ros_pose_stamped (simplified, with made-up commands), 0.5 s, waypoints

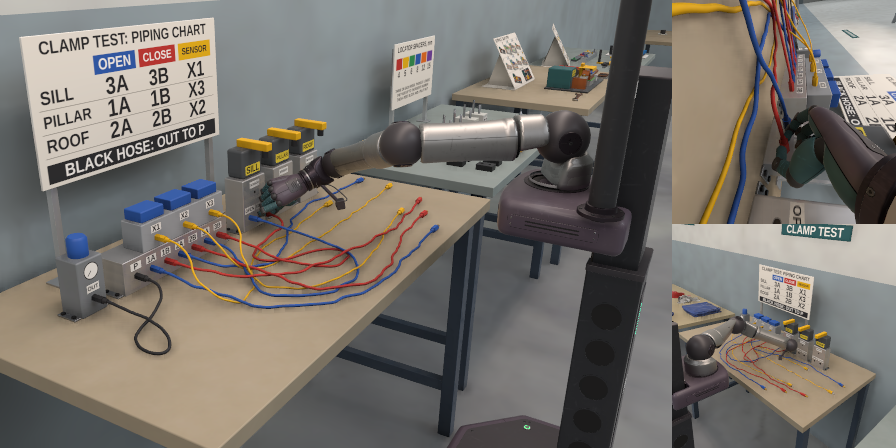R 768 135 32, 73 15 -66, -2 98 19, 2, tips 21 36 106, 19 60 108, 6 45 63, -10 43 56, -22 42 51. Base. Camera -214 1517 671, 45 -82 -37, -87 -49 2
pose: {position: {x: 0.7682, y: 0.1353, z: 0.0319}, orientation: {x: 0.027, y: 0.911, z: 0.093, w: 0.400}}
gripper: {position: 0.0019}
thumb: {thumb_x: 0.0208, thumb_y: 0.0357, thumb_z: 0.1061}
index: {index_x: 0.0187, index_y: 0.0598, index_z: 0.1084}
middle: {middle_x: 0.0065, middle_y: 0.0453, middle_z: 0.0627}
ring: {ring_x: -0.0101, ring_y: 0.0429, ring_z: 0.0556}
little: {little_x: -0.0219, little_y: 0.0419, little_z: 0.0505}
base: {forward: 0.0000, left: 0.0000, turn_left: 0.000}

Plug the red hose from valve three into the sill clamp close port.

pose: {position: {x: 0.7684, y: 0.1346, z: 0.0319}, orientation: {x: 0.024, y: 0.911, z: 0.094, w: 0.400}}
gripper: {position: 0.0107}
thumb: {thumb_x: 0.0196, thumb_y: 0.0287, thumb_z: 0.1068}
index: {index_x: 0.0176, index_y: 0.0662, index_z: 0.1080}
middle: {middle_x: 0.0065, middle_y: 0.0443, middle_z: 0.0657}
ring: {ring_x: -0.0101, ring_y: 0.0419, ring_z: 0.0576}
little: {little_x: -0.0213, little_y: 0.0411, little_z: 0.0513}
base: {forward: 0.0002, left: -0.0002, turn_left: -0.001}
